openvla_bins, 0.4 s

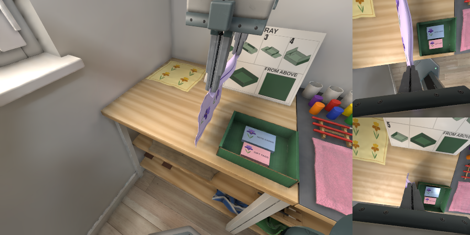R 203 -223 494, 0 71 70, 87 34 -35, 2. L 84 -76 345, 0 71 70, 88 34 -34, 2. Base. Head -10 45. Camera 447, 0 -71 -71

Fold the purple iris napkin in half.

122 129 133 128 128 128 10 122 128 134 128 128 128 0 128 128 128 128 128
